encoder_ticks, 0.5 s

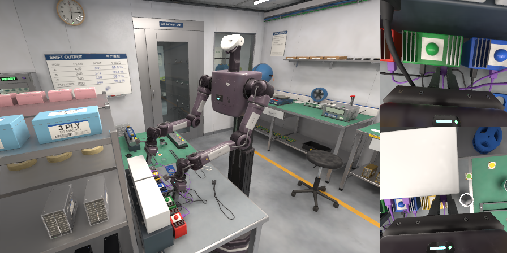R joints 21 3 -8 75 -8 -81 26, 606 -199 144, 26 -5 -96, -20 -98 0, 16. L joints 23 -2 -22 55 -9 -62 19, 583 76 34, 26 -5 -96, -20 -98 0, 16. Torso joints 922. Base. Camera 997 784 790, -56 -74 -36, -79 61 -2
2290,2086,1956,2901,1962,1124,2346,16,2314,2029,1798,2671,1948,1348,2260,16,922,0,0,2048

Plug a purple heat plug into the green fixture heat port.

2323,2090,1948,2854,1966,1154,2345,0,2357,2014,1798,2603,1953,1381,2255,0,922,0,0,2048
